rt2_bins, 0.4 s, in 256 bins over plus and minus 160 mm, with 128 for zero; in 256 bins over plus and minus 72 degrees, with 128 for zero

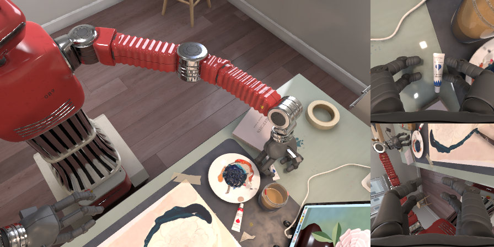R 579 -7 956, 0 76 -65, 0 -65 -76, 36, tips 18 -26 146, 18 26 146, -18 26 146, -18 -26 146. L 765 512 757, 35 -13 -93, -35 -94 0, 42, tips 18 29 131, 18 -29 131, -18 -29 131, -18 29 131. Camera 834 84 1603, -40 31 -86, 62 79 -1

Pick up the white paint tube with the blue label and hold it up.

0 128 128 128 128 128 128 183 128 128 128 128 128 128 128 128 128 128 128 128 127 127 128 128 128 128 177 128 128 129 128 131 127 128 131 128 128 125 128
